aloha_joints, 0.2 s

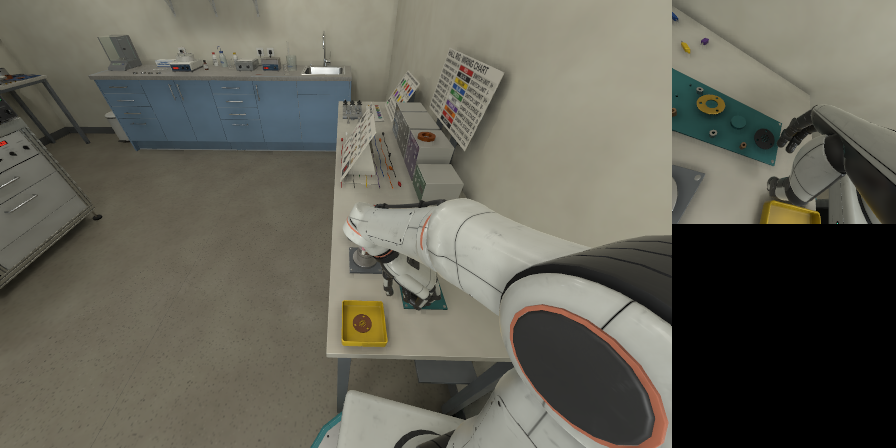R joints -29 3 125 -58 88 108, 433 70 64, -1 2 -100, 0 -100 -2, 58, tips 21 27 177, 34 106 178, 9 106 178, -14 57 94, -31 55 85. Torso joints 459. Camera 22 176 682, 72 17 -68, 23 -97 0
[-0.511, 0.053, 2.184, -1.010, 1.541, 1.892, 0.43, 0.021, 0.027, 0.177, 0.034, 0.106, 0.178, 0.009, 0.106, 0.178, -0.014, 0.057, 0.094, -0.031, 0.055, 0.085, 0.459]

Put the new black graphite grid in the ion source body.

[-0.442, 0.020, 2.244, -1.074, 1.371, 1.826, 0.42, 0.021, 0.027, 0.177, 0.034, 0.105, 0.178, 0.009, 0.107, 0.178, -0.014, 0.057, 0.094, -0.030, 0.055, 0.085, 0.459]
